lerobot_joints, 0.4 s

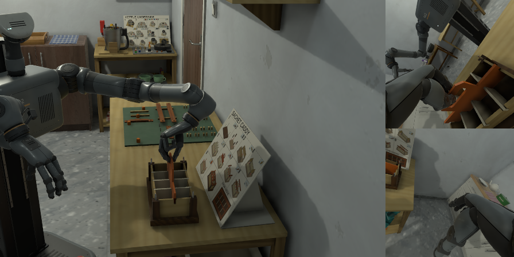R joints 25 65 5 124 62 -98 35, 535 -336 273, 0 0 -100, 100 0 0, 96, tips 17 -13 122, 29 106 123, 6 107 125, -18 107 121. L joints 76 35 -42 50 113 -106 -115, 648 120 177, 16 -33 -93, 81 58 -7, 1, tips 17 -37 123, 24 -55 125, 6 -55 125, -14 -43 56. Torso joints 541. Base. Camera 1363 -1011 879, -45 80 -40, 87 49 2
{"right_j1.pos": 25.0, "right_j2.pos": 65.2, "right_j3.pos": 4.7, "right_j4.pos": 124.2, "right_j5.pos": 62.1, "right_j6.pos": -97.6, "right_j7.pos": 35.3, "right_grip.pos": 100, "right_thumb_x.pos": 16.8, "right_thumb_y.pos": -12.7, "right_thumb_z.pos": 121.9, "right_index_x.pos": 29.1, "right_index_y.pos": 106.0, "right_index_z.pos": 123.5, "right_middle_x.pos": 5.6, "right_middle_y.pos": 107.0, "right_middle_z.pos": 124.6, "right_ring_x.pos": -18.0, "right_ring_y.pos": 106.8, "right_ring_z.pos": 121.1, "left_j1.pos": 75.7, "left_j2.pos": 35.4, "left_j3.pos": -41.9, "left_j4.pos": 49.5, "left_j5.pos": 113.2, "left_j6.pos": -106.0, "left_j7.pos": -115.1, "left_grip.pos": 1, "left_thumb_x.pos": 16.6, "left_thumb_y.pos": -36.9, "left_thumb_z.pos": 123.1, "left_index_x.pos": 24.1, "left_index_y.pos": -54.6, "left_index_z.pos": 125.0, "left_middle_x.pos": 5.6, "left_middle_y.pos": -54.6, "left_middle_z.pos": 124.6, "left_ring_x.pos": -13.6, "left_ring_y.pos": -42.8, "left_ring_z.pos": 56.4, "t1.pos": 540.6, "forward.pos": 0.0, "left.pos": 0.0, "turn_left.pos": 0.0}

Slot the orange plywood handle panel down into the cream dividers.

{"right_j1.pos": 25.0, "right_j2.pos": 65.2, "right_j3.pos": 4.7, "right_j4.pos": 124.2, "right_j5.pos": 62.1, "right_j6.pos": -97.6, "right_j7.pos": 35.3, "right_grip.pos": 100, "right_thumb_x.pos": 16.8, "right_thumb_y.pos": -12.7, "right_thumb_z.pos": 121.9, "right_index_x.pos": 29.1, "right_index_y.pos": 105.9, "right_index_z.pos": 123.5, "right_middle_x.pos": 5.6, "right_middle_y.pos": 107.0, "right_middle_z.pos": 124.6, "right_ring_x.pos": -18.0, "right_ring_y.pos": 106.8, "right_ring_z.pos": 121.1, "left_j1.pos": 74.5, "left_j2.pos": 35.3, "left_j3.pos": -42.2, "left_j4.pos": 50.4, "left_j5.pos": 112.4, "left_j6.pos": -104.9, "left_j7.pos": -115.6, "left_grip.pos": 0, "left_thumb_x.pos": 18.6, "left_thumb_y.pos": -49.2, "left_thumb_z.pos": 118.7, "left_index_x.pos": 23.2, "left_index_y.pos": -46.8, "left_index_z.pos": 122.1, "left_middle_x.pos": 5.6, "left_middle_y.pos": -49.6, "left_middle_z.pos": 121.8, "left_ring_x.pos": -13.5, "left_ring_y.pos": -42.9, "left_ring_z.pos": 56.4, "t1.pos": 540.6, "forward.pos": 0.0, "left.pos": 0.0, "turn_left.pos": 0.0}
